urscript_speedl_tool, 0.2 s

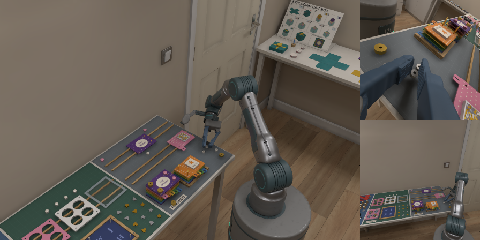R 183 1314 1505, -18 45 -88, -98 -13 14, 13. Base. Camera 2148, 2 61 79, 100 -4 0

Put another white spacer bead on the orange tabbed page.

speedl(in_tool([0.129, 0.081, 0.061, -0.13, -0.02, 0.06]), a=5)
rq_move(228)
set_base([0.000, 0.000, 0.00])
